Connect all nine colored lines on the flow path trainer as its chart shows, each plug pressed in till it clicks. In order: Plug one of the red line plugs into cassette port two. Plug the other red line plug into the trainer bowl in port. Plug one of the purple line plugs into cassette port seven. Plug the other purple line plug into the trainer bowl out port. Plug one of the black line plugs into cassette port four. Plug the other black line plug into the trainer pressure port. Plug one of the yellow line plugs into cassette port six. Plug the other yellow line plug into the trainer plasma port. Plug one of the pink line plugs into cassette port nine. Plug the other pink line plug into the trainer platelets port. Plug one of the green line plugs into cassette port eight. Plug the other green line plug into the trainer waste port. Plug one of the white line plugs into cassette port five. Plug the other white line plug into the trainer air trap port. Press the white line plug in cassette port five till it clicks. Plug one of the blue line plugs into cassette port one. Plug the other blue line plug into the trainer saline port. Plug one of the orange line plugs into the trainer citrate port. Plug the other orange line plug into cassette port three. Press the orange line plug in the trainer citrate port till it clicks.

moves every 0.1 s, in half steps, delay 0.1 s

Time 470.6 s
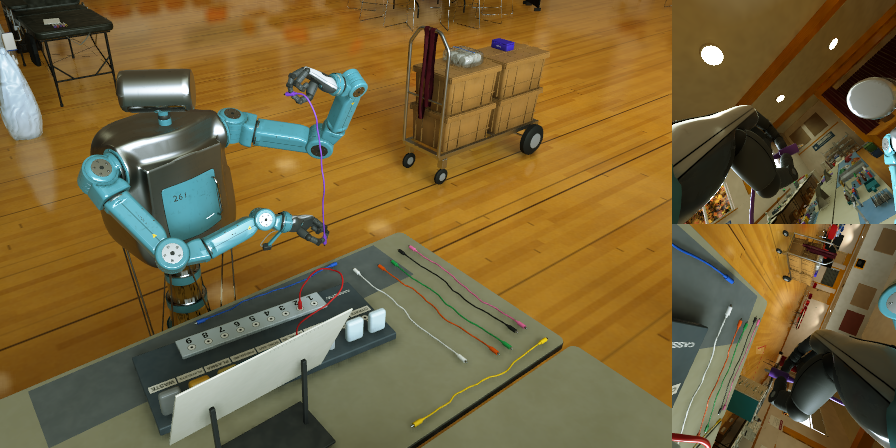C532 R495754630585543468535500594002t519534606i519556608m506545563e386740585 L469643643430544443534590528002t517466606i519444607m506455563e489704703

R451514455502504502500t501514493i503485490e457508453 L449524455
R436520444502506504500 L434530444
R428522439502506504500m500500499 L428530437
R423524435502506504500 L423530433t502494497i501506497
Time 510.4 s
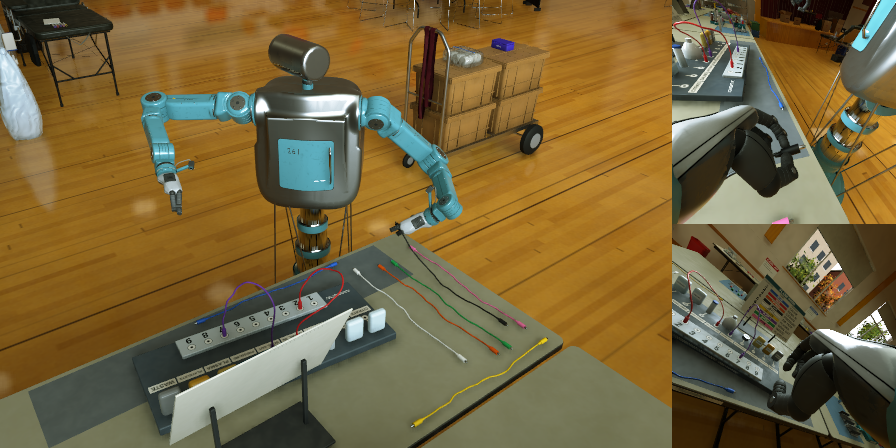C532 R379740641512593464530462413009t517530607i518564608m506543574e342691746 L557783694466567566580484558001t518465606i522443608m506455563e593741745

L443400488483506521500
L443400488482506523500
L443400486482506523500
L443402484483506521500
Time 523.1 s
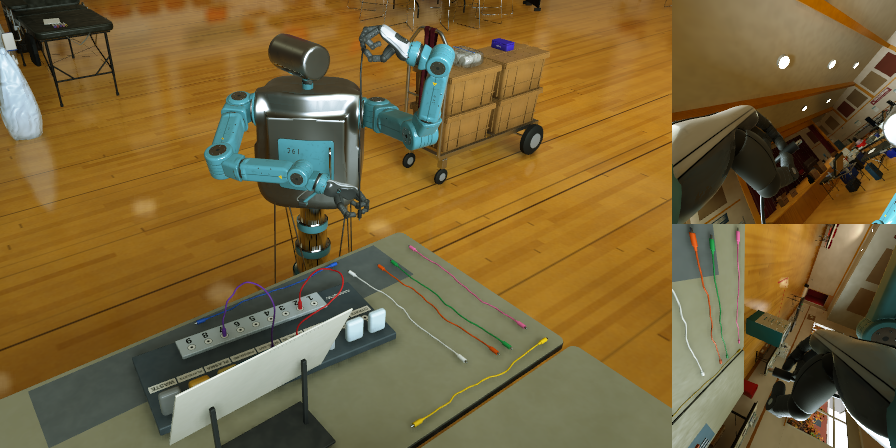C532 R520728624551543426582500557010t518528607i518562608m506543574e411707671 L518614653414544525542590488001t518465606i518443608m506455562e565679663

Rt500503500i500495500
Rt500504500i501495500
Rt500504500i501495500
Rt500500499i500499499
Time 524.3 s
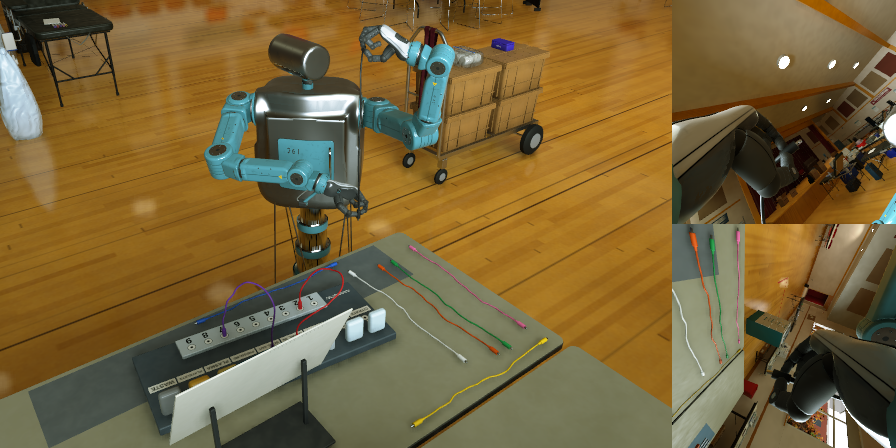C532 R520728624551543426582500557001t518534606i519556608m506544568e411707671 L518614653414544525542590488001t518465606i518443608m506455562e565679663

Rm500500497
hold
Rm500500497 B501498501
B502494504
B504489510
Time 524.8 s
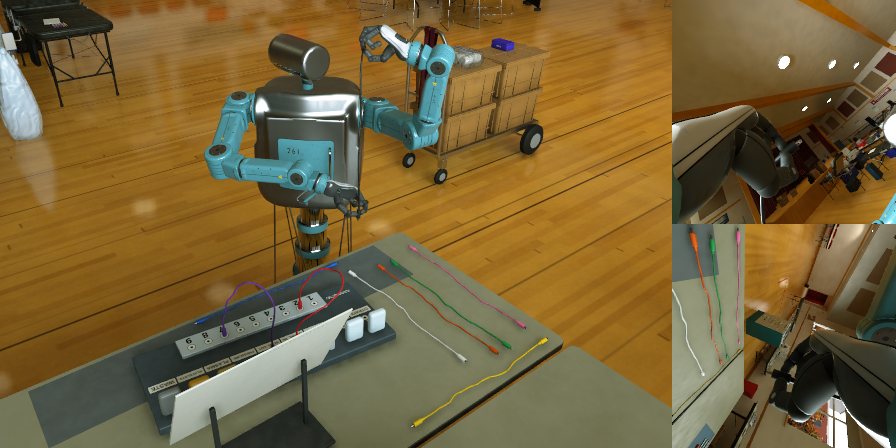C532 R520728624551543426582500557001t518534606i519556608m507544564e410707671 L518614653414544524542590488001t518465606i518443608m506455562e565679663

Rm500501499 B507483515
B509476521
B511470526
B514465530
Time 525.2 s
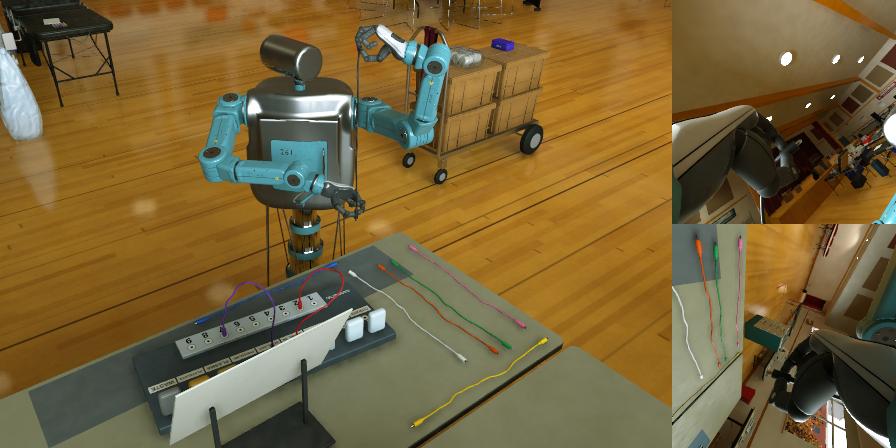C532 R518728624555543428579500561002t518534606i519556608m506545563e407707666 L515614652412544520543590491001t518465606i518443608m506455562e561679665

B516460534
B518455539
B520451544
B522447547
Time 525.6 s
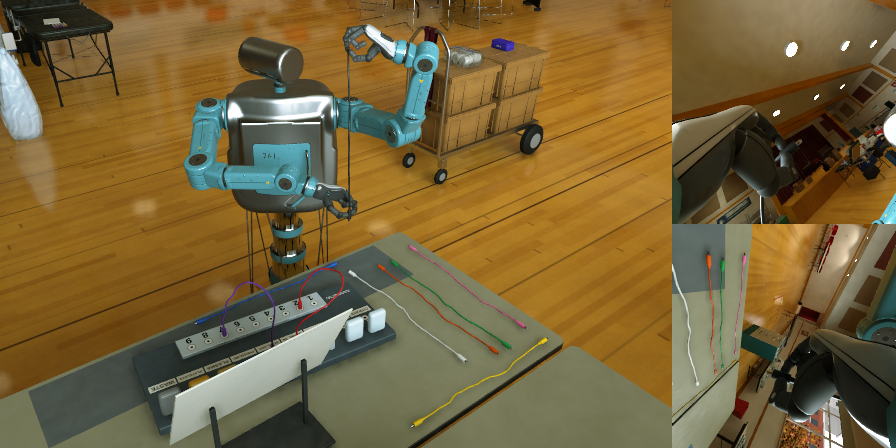C532 R513728623562543435572500569002t518534606i519556608m506545563e398707654 L506614651411544510544590495001t518465606i518443608m506455562e552679668

B524443549
B525440552
B526438555
R500500500 B527436557
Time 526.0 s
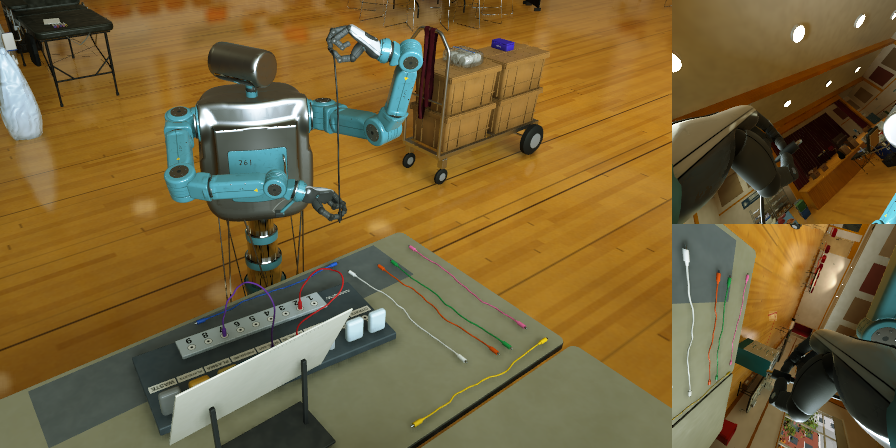C532 R507728621571543444562500578002t518534606i519556608m506545563e388707634 L496614648410544498544590501001t518465606i518443608m506455562e538679672

B528435558
B528434558
B528433558
B528434558
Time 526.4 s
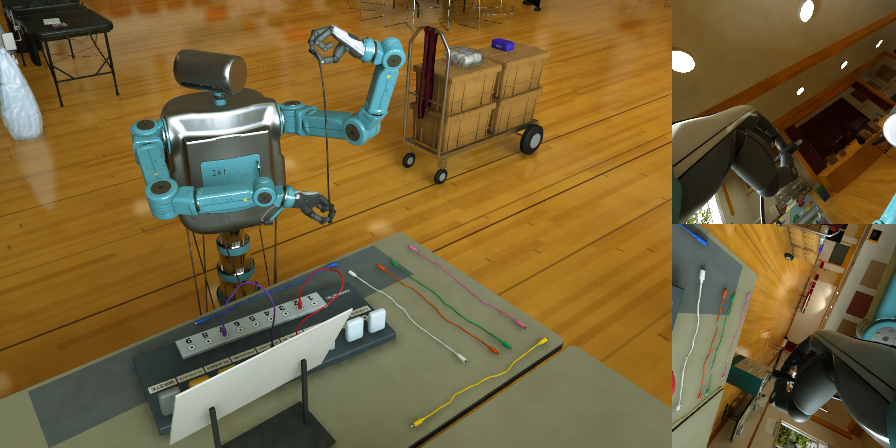C532 R499728618580543459546500589002t518534606i519556608m506545563e381707610 L483614642412544480543590510001t518465606i518443608m506455562e521679673

B528435558
B527436557
B526438555
B525440552
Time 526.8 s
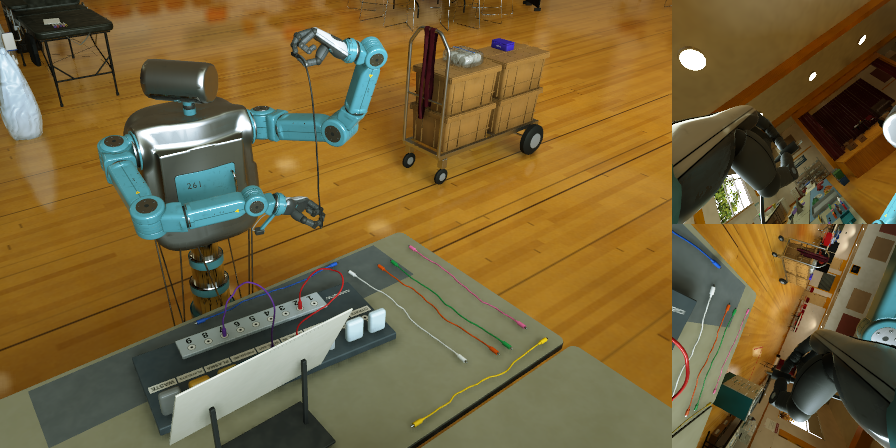C532 R493728614586543472531500595002t518534606i519556608m506545563e377707585 L474614635416544467541590516001t518465606i518443608m506455562e504679672

B524443549
B522447546
B520451543
B518456539
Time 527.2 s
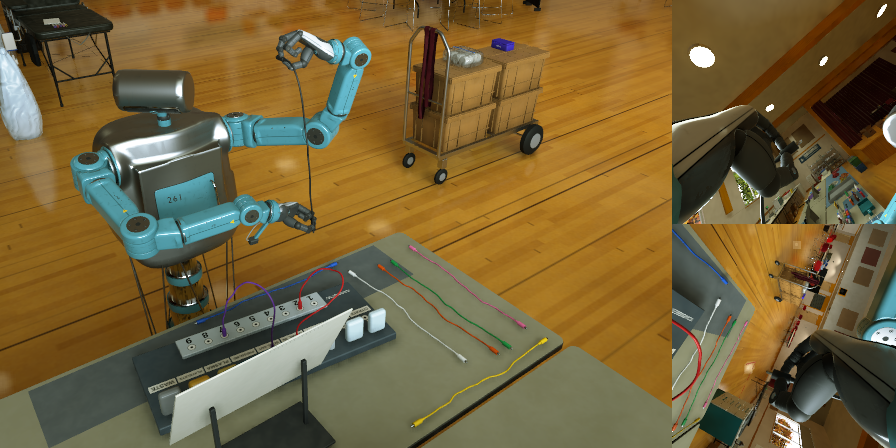C532 R487728608589543487515500599002t518534606i519556608m506545563e378707562 L465614626423544454537590523001t518465606i518443608m506455562e490679668

B516461535
B514465530
B511470526
B509477521
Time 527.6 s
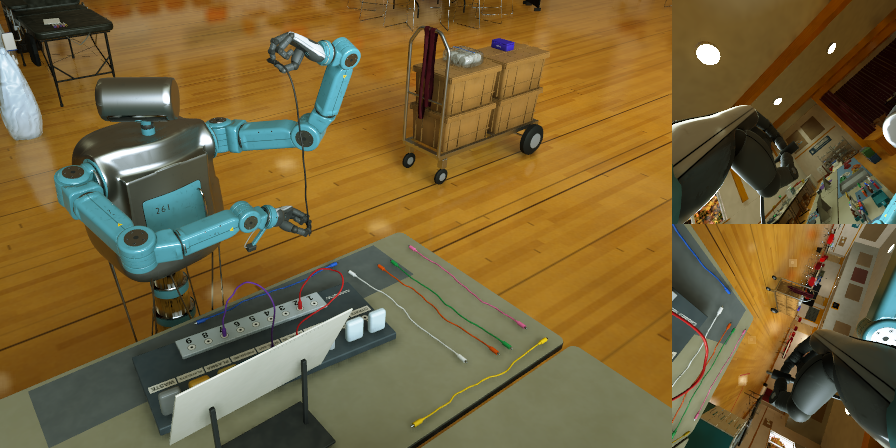C532 R485728604590543496505500600002t518534606i519556608m506545563e380707547 L460614620428544446535590527001t518465606i518443608m506455562e481679664

B506483515
B504489509
B502495504
hold
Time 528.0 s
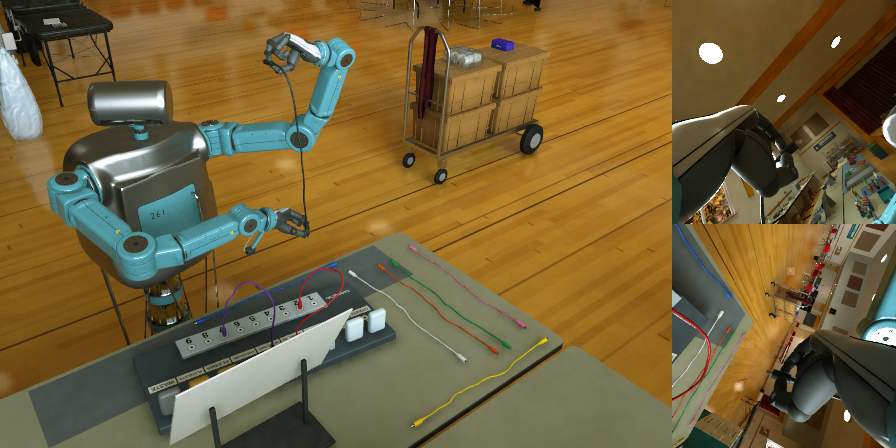C532 R484728603590543500501500600002t518534606i519556608m506545563e382707540 L459614617430544443534590528001t518465606i518443608m506455562e477679662

hold
hold
hold
hold
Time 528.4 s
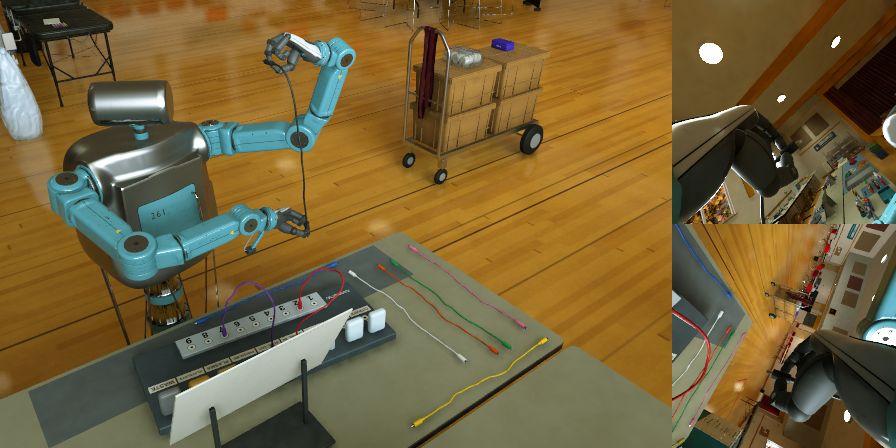C532 R484728603590543499501500600002t518534606i519556608m506545563e382707540 L459614618430544443534590528001t518465606i518443608m506455562e477679662

hold
hold
R490502495t501505497i501492495 L490502495
R477504486t501510495i502488493m500500501 L477504486
R456506471500502502500t502512493i503486491 L456512469
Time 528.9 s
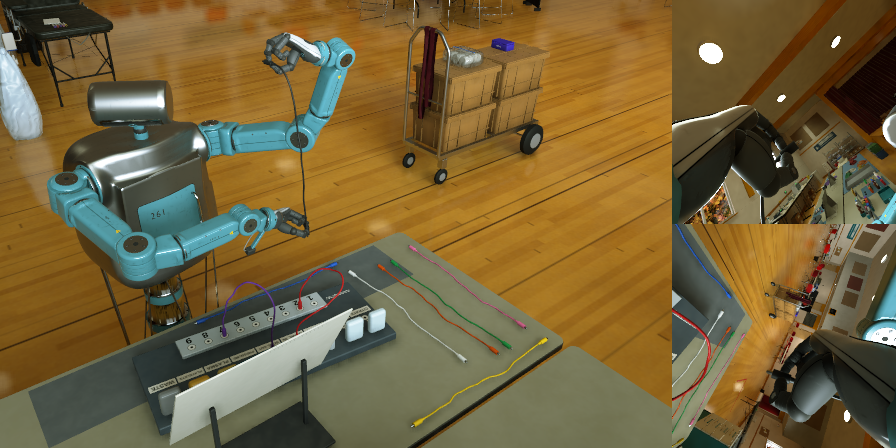C532 R483728603590543499500500600002t518534606i519556608m506545563e382707539 L458614617430544443534590528001t518465606i518443608m506455562e477679662

R437510458500504504500t502514493i503485491 L437520456
R420512447500506504500m500500499 L418524447t499493497i502508495
R410514440500506504500 L408524442t499494497i502507496
R406516438500504504500 L404522438
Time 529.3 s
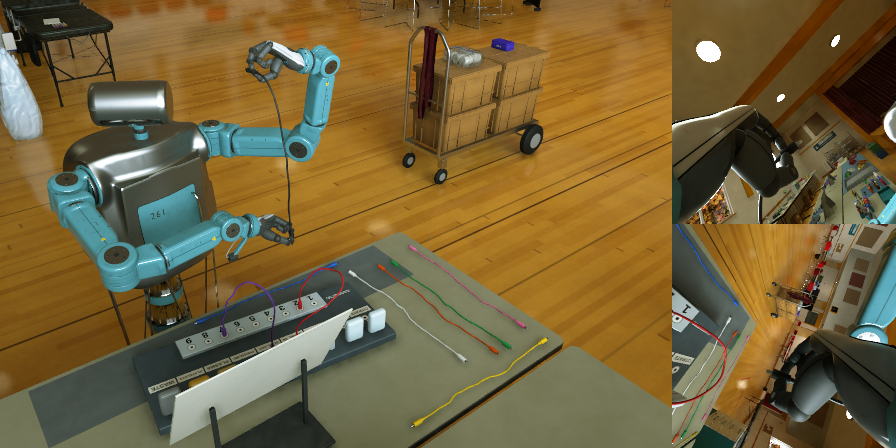C532 R471730595589545497503500600001t518534607i519555608m506545563e371709530 L446617609431544443534590528001t518465606i518443608m506455562e476686657

R404516438500504504500 L406518438t499493497i501508495e488514465
R406516438500504504500 L406516438t500491496i501510494e486510465
R406514438500504506500 L406514438t500490495i501511493e483504463
R405516436502506506500 L405514436t501488494i502512492
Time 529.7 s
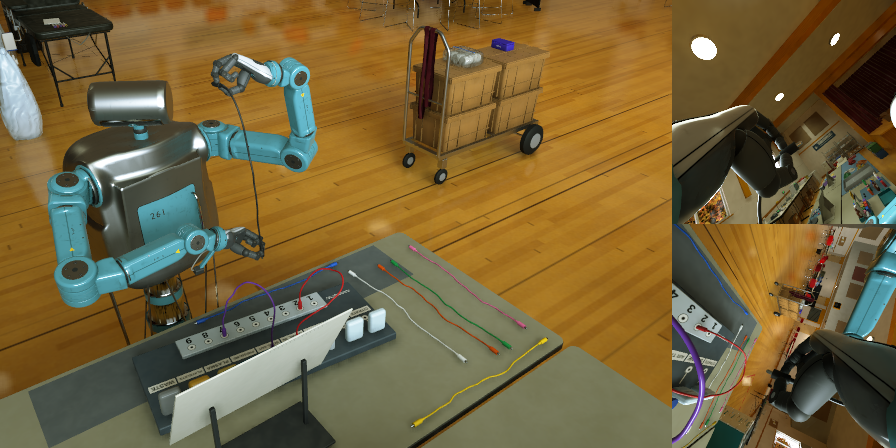C532 R451733581588547494507500600001t518534607i519555608m506545562e350711518 L426622596431544443534590528001t517465606i519443608m506455562e473690649

R407516434502506504500 L407516434t501487493i503513491
R409516432500504504500 L409516434t501486493i503514491e479488463
R411516432500504504500 L411514434e489468483
R415520436500506504500 L416520438e489468485
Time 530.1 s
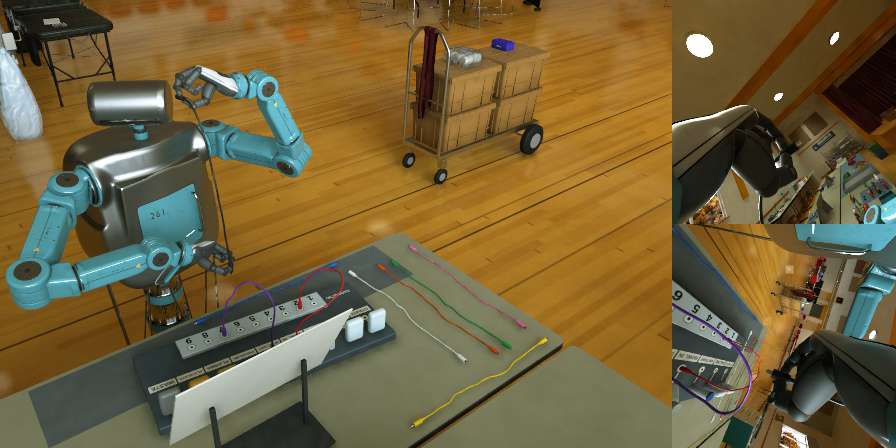C532 R431737567586550491511500599001t518534607i519555608m506545562e326706513 L406625582430544443534590528001t516465606i519443608m506455562e469689641

R422528441500506506500 L422528443e482480475
R437546454500504504500 L435546456e487506479
R452566471500504504500 L452566471e495528490
R471590490500506504500 L475588490t502488494i503513492e509552509
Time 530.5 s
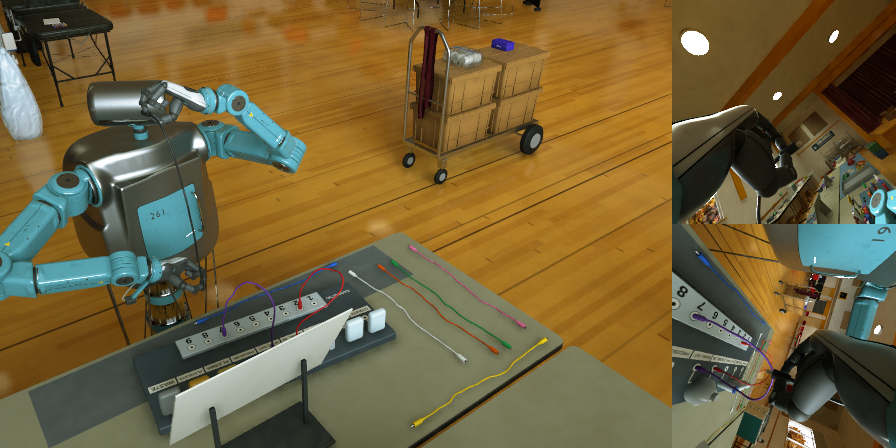C532 R415743555585552488514500599001t518534607i519555608m506545562e305704516 L389631570430544443534590528001t516465606i518443608m506455562e466685636

R486604501500504504500 L490602503t501493496i502509494
R498610504500502504500 L498610504t501494497i502507495e507588522
R504608502 L504608502e499596520
R516602497 L516600499i501507496
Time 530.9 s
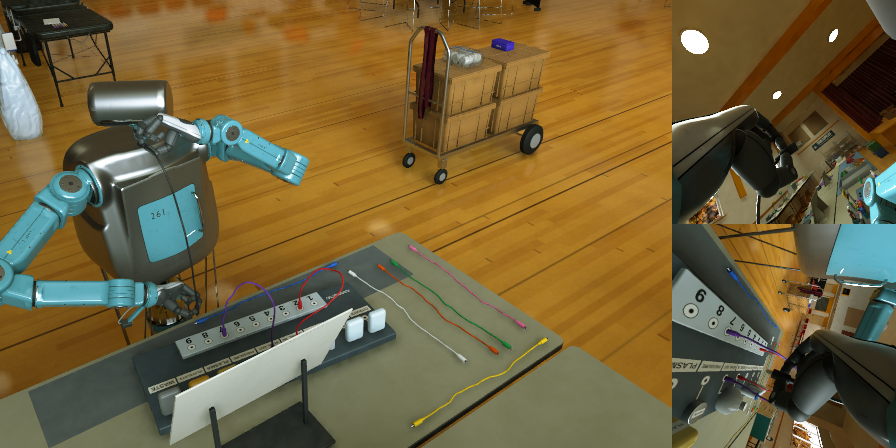C532 R411764554583554486517499599001t518534607i519555608m506545562e304712518 L386652569430544443534590528001t517465606i519443608m506455562e468699639

R526594494498502500500 L528592496
R538584493 L538584493
R543576491 L545576491
R549562491e552550521 L553560488
